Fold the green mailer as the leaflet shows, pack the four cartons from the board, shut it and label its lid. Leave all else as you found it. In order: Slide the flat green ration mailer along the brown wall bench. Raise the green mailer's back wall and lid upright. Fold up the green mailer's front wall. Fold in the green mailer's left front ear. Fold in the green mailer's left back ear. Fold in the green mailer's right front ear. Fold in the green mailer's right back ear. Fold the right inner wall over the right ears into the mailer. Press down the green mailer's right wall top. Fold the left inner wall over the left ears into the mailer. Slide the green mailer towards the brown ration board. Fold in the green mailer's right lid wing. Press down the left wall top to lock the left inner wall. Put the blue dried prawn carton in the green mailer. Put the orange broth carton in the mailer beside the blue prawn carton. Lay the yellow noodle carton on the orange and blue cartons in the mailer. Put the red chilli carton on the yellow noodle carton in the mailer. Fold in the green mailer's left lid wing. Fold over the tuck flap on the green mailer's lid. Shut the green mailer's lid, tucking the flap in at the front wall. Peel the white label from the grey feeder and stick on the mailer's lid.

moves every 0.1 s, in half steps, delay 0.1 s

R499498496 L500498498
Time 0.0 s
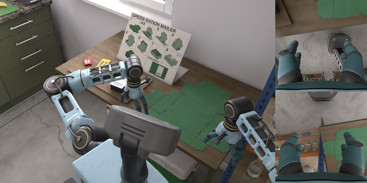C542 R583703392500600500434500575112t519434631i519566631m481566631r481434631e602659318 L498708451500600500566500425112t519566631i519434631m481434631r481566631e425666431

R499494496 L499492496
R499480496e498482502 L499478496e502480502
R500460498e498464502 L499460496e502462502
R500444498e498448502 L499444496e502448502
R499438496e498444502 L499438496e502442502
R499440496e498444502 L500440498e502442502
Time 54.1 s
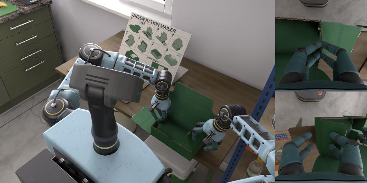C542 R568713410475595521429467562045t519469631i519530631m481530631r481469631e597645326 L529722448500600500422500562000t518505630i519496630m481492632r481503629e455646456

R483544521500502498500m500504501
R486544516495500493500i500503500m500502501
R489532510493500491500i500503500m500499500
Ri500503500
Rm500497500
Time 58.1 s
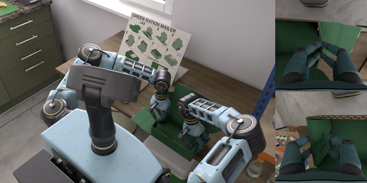C542 R566728413525594478430533563015t519481629i519511626m481512626r481481629e579644361 L528722448500600500422500562000t518505630i519496630m481492632r481504630e455646456

L502504502m500512496r500493498
Rt500513495i500485492m500484492r500523489
Rt500510497i500489495m500488495r500518492 Lt500495498m500512495
Rt500504499i500495498m500495498r500508497
Rt500501500i500501500m500500499r500501500 Lr500492497
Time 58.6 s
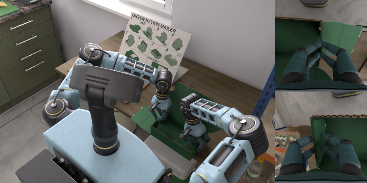C542 R567728413525594479430533564005t519486628i519506625m481507625r481487628e579643361 L529721448500600500422500562000t518505630i519496630m481493632r481504630e455646456

Ri500500499m500500499
Rt500501499r500502499
Rt500502499i500499500m500499500
hold
Rt500503499
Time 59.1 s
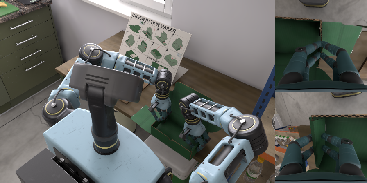C542 R567728413525594479430533563008t519484628i519508625m481508625r481484628e579643361 L529721449500600500422500562000t518505630i519495631m481493632r481504630e455645456

Rt500504499r500504499
Ri500498499m500498499r500505498
R498502500500500500500t500499502i500504504m500504504r500501501
R498504500498500498500t500506499i500493499m500493499r500513496 L498510500
R496504501495500497500t500514495i500482492m500482492r500524490 L498514500
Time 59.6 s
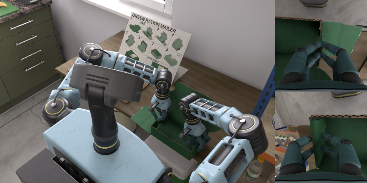C542 R567728413526594478430533563009t519483629i519509627m481509627r481484629e579643361 L529721449500600500422500562000t518505630i519495631m481493632r481504630e455645456

R496504501493498497500t500516493i500478488m500478488r500526487 L498516498
R496504501 L500518498
R496504501501498504500i500481489m500481489
R498504498508500511500r500525486
R498504498513500516500i500482489 L498518500
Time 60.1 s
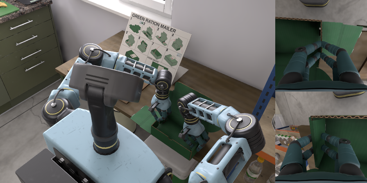C542 R567728413527594477430535562004t519485629i519506627m481506627r481486629e579644362 L529722449501600500422500562000t518505630i519495631m481493632r481503630e455646456

R498504498513500516500
R498508498506500509500
R496512501498498500500
R496514501491500493500
R494516501488500490500
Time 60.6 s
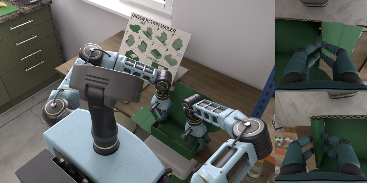C542 R567728413522596481428529564004t519486628i519506627m481506627r481486628e581644360 L529722449501600500422500562000t518504630i519495630m481493632r481503630e455646456

R496516501
R496516501
hold
hold
hold
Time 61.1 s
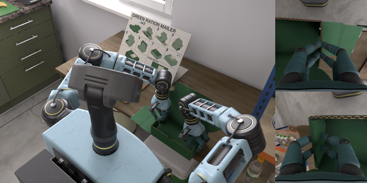C542 R567729413526594477430535563004t519485628i519505626m481505626r481485629e578644362 L529722449501600500422500562000t518504630i519495631m481493632r481502629e455646456

hold
R498512498t500511496i500486493m500486493r500520491
R498508498t500504499i500495498m500495498r500507498
R498504498501500504500t500499500i500501500m500501500r500499500
R500494498513500518500t500497500i500503500m500503500r500497500
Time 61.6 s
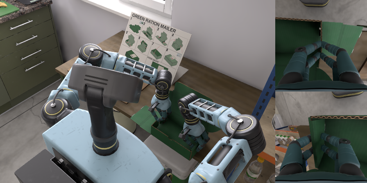C542 R567729413526594477430535563005t519484629i519505626m481506626r481484629e579644362 L529722449501600500422500562000t518504630i519495631m481493632r481502629e455646456

R501482496527500532500t500500499i500501500m500501500r500501500
R503468493537500541500t500499500i500502500m500502500r500499500
R503454491539500540500t500495500i500509501m500509501r500495500
R504442489534498525500t500485502i500521504m500521504r500486501
R510438486526498508500t500487502i500521504m500521504
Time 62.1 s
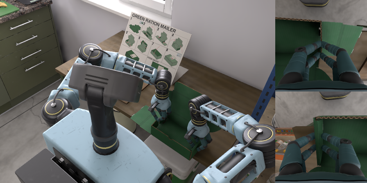C542 R567724413505600496425506566016t519479629i519511627m481511627r481480629e590642346 L529722449501600500422500562000t518504630i519495631m481493632r481502629e455646456

R526454474516500498500i500517503m500517503r500490501
R537476464r500495501
R535494468i500505501m500505501
hold
Ri500502500
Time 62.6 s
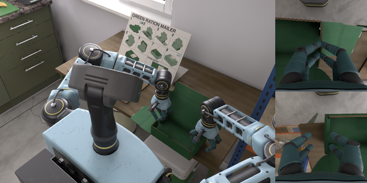C542 R572717407504600506425499566046t519468631i519531631m481531631r481468631e594640335 L529722449501600500422500562000t518504630i519495631m481492632r481502629e455646456

Rm500501500
Ri500501500
hold
hold
hold
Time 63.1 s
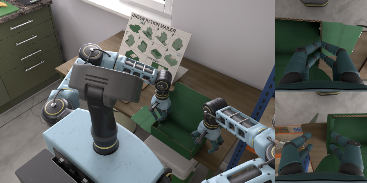C542 R573717407505600505425500567048t519468631i519532631m481532631r481468631e594640335 L529722449501600500422500562000t518504630i519495631m481492632r481502629e455646456

R502502500
hold
hold
hold
hold
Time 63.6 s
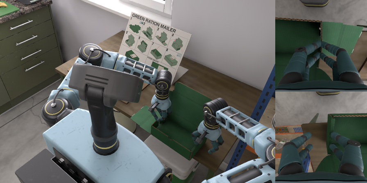C542 R573717407505600505425500567048t519468631i519532631m481532631r481468631e594640335 L529722449501600500422500562000t518504630i519495631m481492632r481502629e455646456

R500506500 L498498500
R502512498 L494482503497502496500
R502520498 L475484520489506480500
R499522496 L455494537482512460500
R497528496 L456528539486512460500t501494498i500510495m500513494r500492496
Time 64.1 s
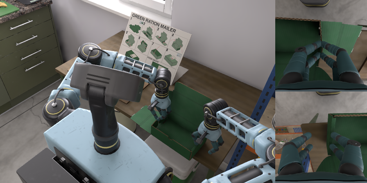C542 R573718407504600506425499566048t519468631i519533630m481532631r481468631e594640334 L527720450506600497423507564000t518505630i519494631m481492632r481503630e446646457

R498532498 L476556526497508470500i500511494m500515493r500490495
R502532498i500501502 L511558492507504481500t500492497i500513494m500516493r500489495
R503526493m500502500 L540542459512502486500t500491496i500514493m500517492r500488494
R505518493495498497500e496498513 L556528445512500488500i500515492m500518490r500487493
R505510493i500504504m500504501 L561522448511500490500t500493497i500512494m500515493r500490495
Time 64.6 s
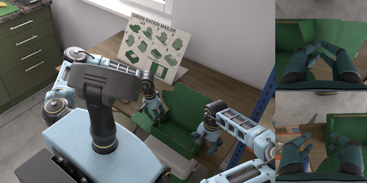C542 R573719407503600507426497567046t519468631i519530629m481530630r481468631e594641334 L526728451525597496429521567000t518505631i519494631m481493632r481503630e442652458

Ri500504504 L557518465507500493500t500498499i500505498m500507497r500497499
R501510494i500504504 L555512479505500495500t500499499r500498499
L551508490503500495500i500504498
Ri500503503 L548504498r500497498e543502491
Rm500499500 L533502501m500506497
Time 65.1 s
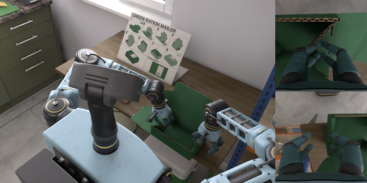C542 R573719407503600506425498566048t519468631i519532631m481533631r481468631e594640334 L538732446529596501430521568000t518506631i519494631m481493632r481505631e452653457

R499512496 L513500506t500492496i500513493m500515492r500488493
R499498496i500503502 L475500532t500490495i500516491m500517490r500485492
R492484503t500494500i500509501m500505499r500494500 L441500564496500499500i500515492m500517491
R461484533501500494500t500482500i500523499m500517499r500482500 L420498583476504488500
R426494560505500491500t500478500i500531497m500521500r500478500 L415496592452506477500t501490495i500516491m500518490r500484492
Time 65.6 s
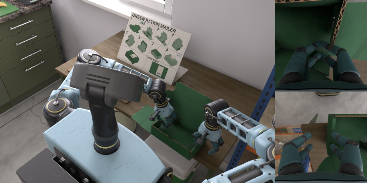C542 R573717407503600505425499566055t519465631i519536633m481535631r481466631e593639336 L536732452530595500430522568000t518505630i519494631m481494631r481505630e445654458

R430526558501500496500i500518498 L434496608443508471500t501493497i500512494m500513493r500489495
R455560537496500501500i500506499m500510500 L459494624443506471500t500499500i500503498m500504497r500498499
R486584514493500507500i500497500 L486494632449504472500t500504501i500497500m500497499r500504501
R503590504493500509500 L502496627456502475500t500504501i500496501m500497500r500505501
R506580499493500509500 L504510590469502481500
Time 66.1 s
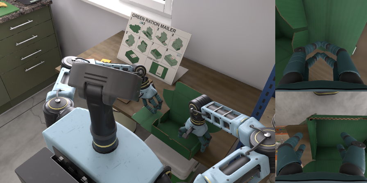C542 R563726416504600503425501566095t519446631i519556631m481554631r481446631e589645348 L526731475545582464440558556000t518507631i519492631m481492631r481507631e438666458

R502562498 L499526547i500498500
R498538498 L493526509493500495500i500499500
R497518496 L489516492
R497514496498500500500 L486506486500496500500
L485502484t500501500
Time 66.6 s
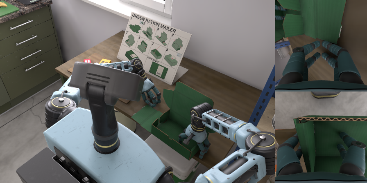C542 R564735416500600502425499566093t519445631i519555631m481554631r481446631e589649349 L525734483551574456445567549002t518509631i519490631m481491631r481509631e443670457

L490486487
Ri500499500 L491468491500498500500t501502501
L462464480500490498500t501502501
L423470460497480494500
Ri500499501 L389480440495470493500
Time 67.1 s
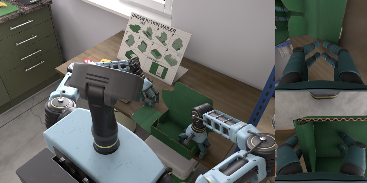C542 R563735416499600502425498566094t519445631i519555630m481556631r481445631e589650350 L521730480553574458443568547004t518511631i519490631m481491631r481509631e431667457

Rr500501500 L376484430493468491500
Rt500501501 L373484425493466491500t500499500
Rm500499501 L373484425492466489500
Ri500499501r500501501 L373486425492466489500
L377490428493468491500
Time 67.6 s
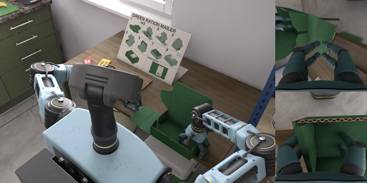C542 R563735416499600501425498566094t519445631i519555631m481555631r481445631e589650350 L497727467567568470439573530003t519510631i519490631m481491631r481509631e396661444

Rm500498501 L400514441493472493500
L428546457495480495500t500504500i500496500m500496500r500505500
Rr500500499 L462586478497488496500t500516500i500484500m500484500r500516500
Rt500502500i500495501m500496501r500503500 L487612494t500521500i500479500m500479500r500521500
Rt500506500i500490501m500490501r500509501 L505618503
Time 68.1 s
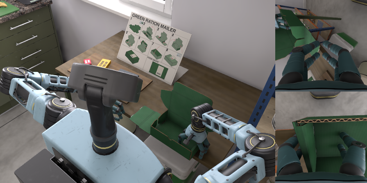C542 R563735416499600502425498566094t519445631i519555631m481555631r481446631e589650350 L480734457574564479439577518019t519518632i519483631m481483632r481517631e387658435

Rr500508501 L513608504
Rt500504500i500493501m500492501r500506501 L511574502
Rt500501500i500496501m500495501r500503500 L506540499
Rt500499500i500498501m500497501r500501500 L504514499
Rt500498500i500499501m500498501r500499500
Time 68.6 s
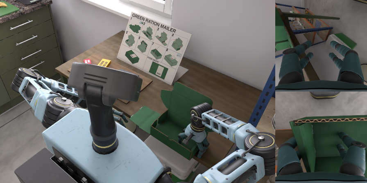C542 R563735417499600502425498566087t519450631i519553631m481553631r481450632e589650350 L482751458574564479439577518046t519531632i519469631m481469631r481531631e393664441

Rt500497500i500499501m500499501r500498500
hold
Ri500499500m500499500r500497500
Rt500499500
Ri500499500 L500496498
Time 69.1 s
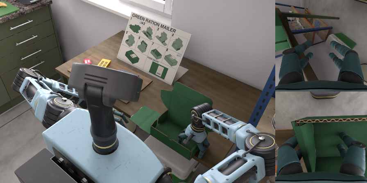C542 R563735416499600502425498566090t519447631i519554631m481554631r481450632e589650350 L482751458574564480438577518046t519531632i519469631m481469631r481531631e393664441

Rt500499500r500497500
Ri500500501
hold
hold
Rm500499501 L527498494498500500500
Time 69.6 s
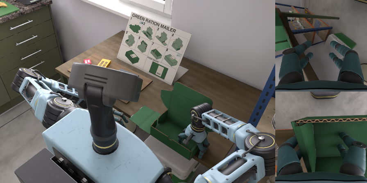C542 R563735416499600501425498566091t519447631i519554631m481555631r481449632e589650350 L482751458574564480438577518046t519531632i519469631m481469631r481531631e393664441

L547494489
L545478491
L526460496
L510444498
L507436495
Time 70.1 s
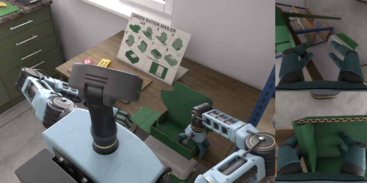C542 R563735416499600501425498566092t519447631i519554631m481555631r481449632e589650350 L488747457574564479438577517046t519531632i519469631m481469631r481531631e394663441

L511434492
L514434488500502500500
Rm500499500 L518432485501508504500m500499500
L522430482503518508500
L527430480504532510500m500498500
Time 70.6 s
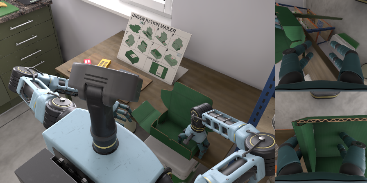C542 R563735416499600502425498566092t519447631i519554631m481555631r481448632e589650350 L490734456573565478438576518046t519531632i519469631m481470631r481531631e390660439

L533430479506544511500
L537434478506552513500m500497500e547498541
L541438477508558515500e562496549
Re493496509 L545444477513558516500e577490553
L551450476517556520500m500497500
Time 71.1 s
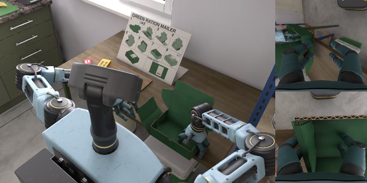C542 R563735416499600501425498566092t519447631i519554631m481555631r481448632e589649350 L497720451556572460441569542046t519531632i519469631m481469631r481531631e400659446

L566458484524540525500
L581464489531524530500
L596468491533504531500
L601474486533492529500
L598484482528484526500
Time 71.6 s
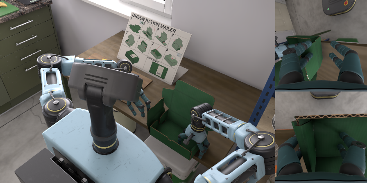C542 R563735416499600501425498566092t519447631i519554631m481555631r481448632e589649350 L511713449532588464441548564046t519531631i519469631m481469631r481531631e421654456

L588496480523482521500
L572508483514484512500
L559520487507486505500
L545532487500490498500m500495500
L532540485
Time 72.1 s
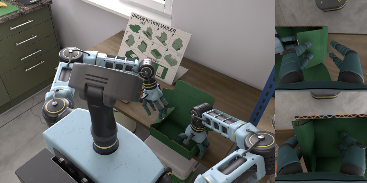C542 R563735416499600501425498566092t519447631i519554631m481555631r481448632e588649350 L526713446524594478429533562046t519531631i519469631m481470631r481531631e438652458

L522544486502498500500e530510499
L516542487507500507500e536504498
L511532490m500500501e528496498
L505518493505500505500m500502500e520500499
Li500498500
